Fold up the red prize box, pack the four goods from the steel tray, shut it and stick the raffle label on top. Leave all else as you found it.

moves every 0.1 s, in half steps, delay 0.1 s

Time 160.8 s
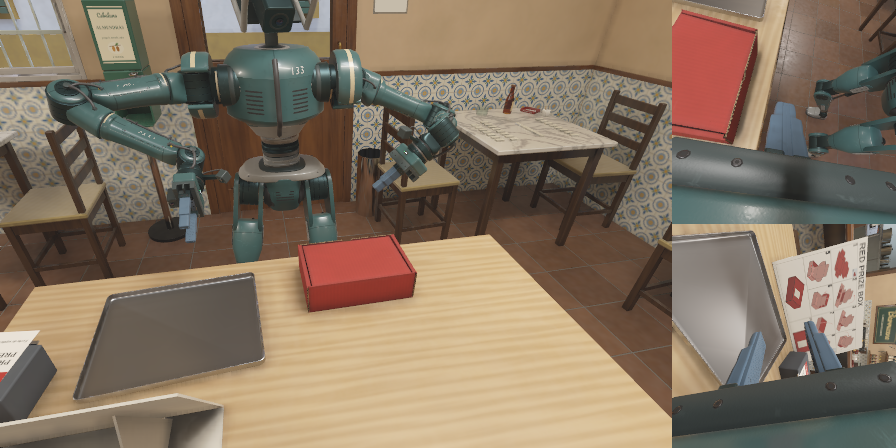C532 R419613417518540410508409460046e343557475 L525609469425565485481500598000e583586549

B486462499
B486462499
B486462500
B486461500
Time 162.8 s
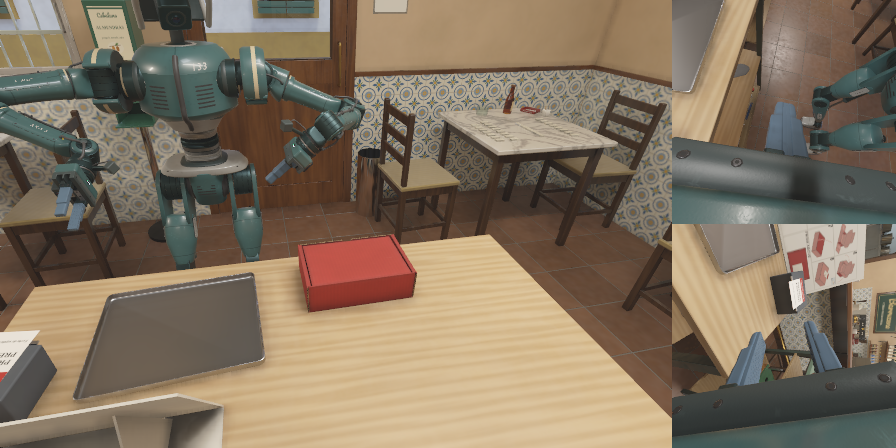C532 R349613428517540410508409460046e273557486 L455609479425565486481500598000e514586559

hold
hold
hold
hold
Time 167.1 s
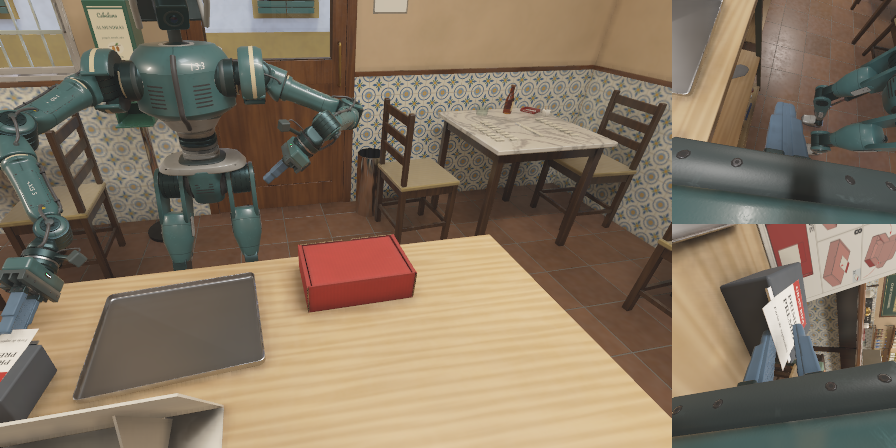C532 R356633365506541409503409459016e312572465 L454609480425565486481500598000e512586559

hold
hold
hold
hold
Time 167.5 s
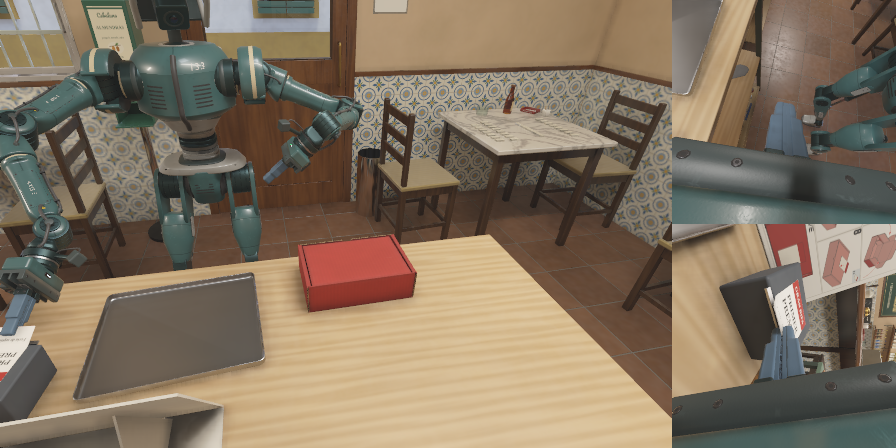C532 R356633364506541409503409459000e312572465 L454609480425565486481500598000e512586559

hold
R500488500
R501474498
R501458494
R501456494
R501452491
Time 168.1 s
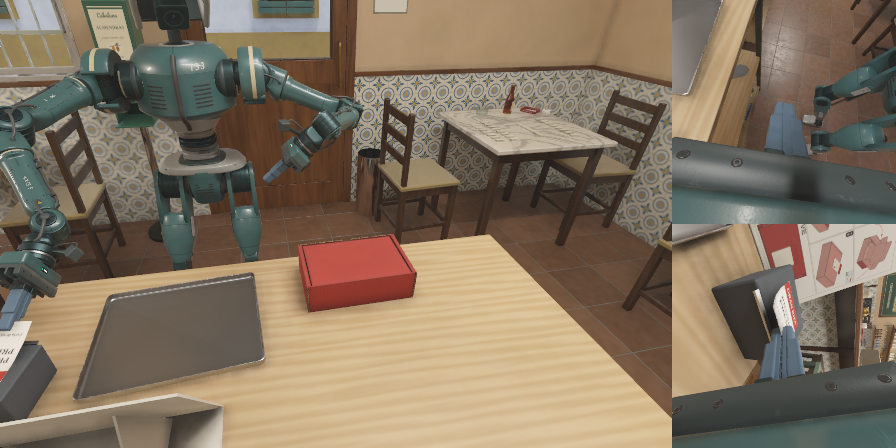C532 R356628364506541409503409459000e311569465 L454609480425565486481500598000e512586559

R500448493
R501440503e485454502
R497436517e475452503
R497450545e457458514
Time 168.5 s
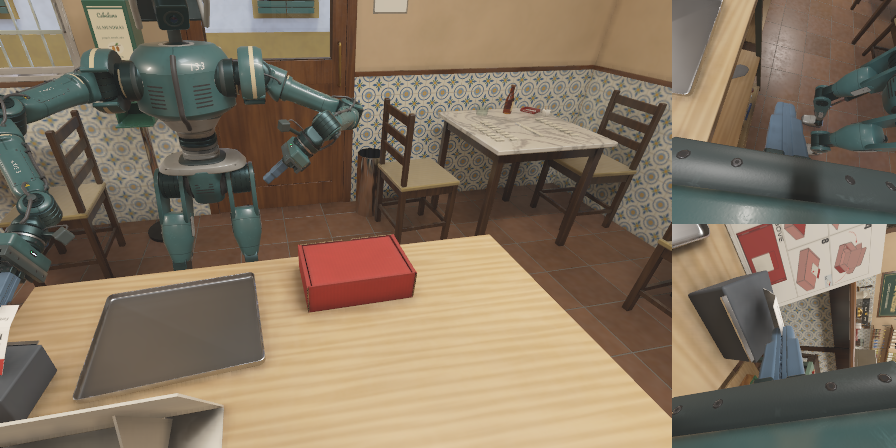C532 R356616363506541409503409459000e308561465 L454609480425565486481500598000e512586559

R495470571e444470520
R494486587e442480523
R494490592e442486526
R494494596e447490526
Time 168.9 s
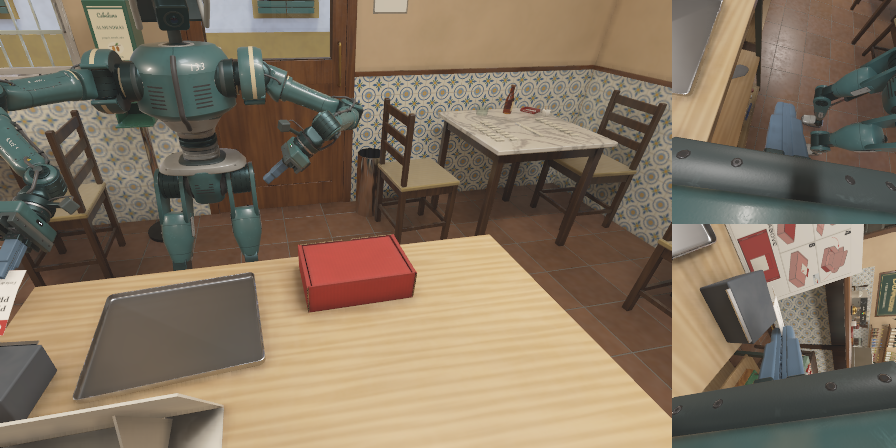C532 R355608377506541409503409459000e297554469 L454609480425565486481500598000e512586559

R494494596e451492527
R494494596e457494525
R494494596e460496525
R494496596e469496521
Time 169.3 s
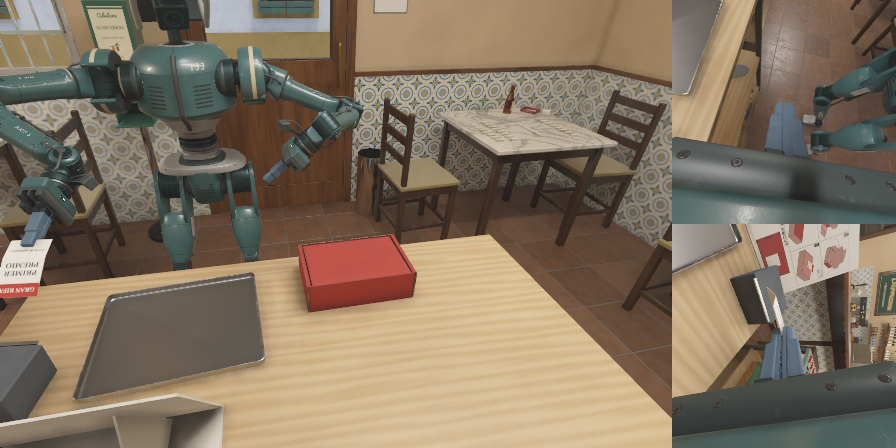C532 R353606398506541409503409459000e286552475 L454609480425565486481500598000e512586559

R493496598
R494494596
R495496590
R496498554
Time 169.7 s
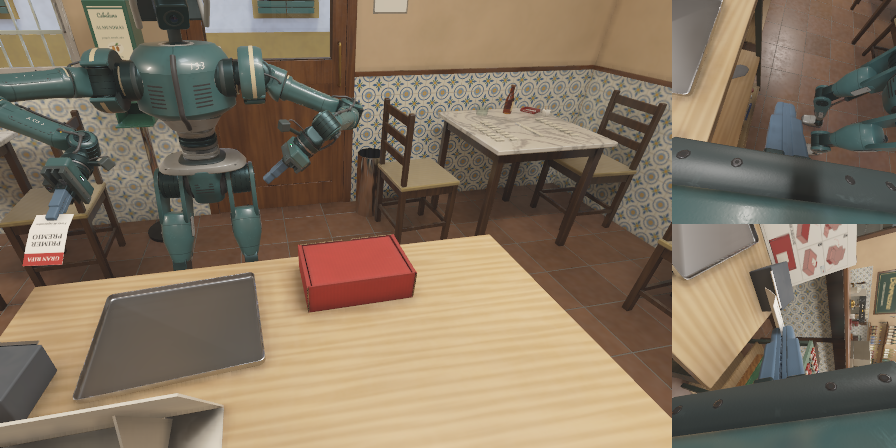C532 R352604420506541409503409459000e279553480 L454609480425565486481500598000e512586559

R497500517
hold
hold
hold
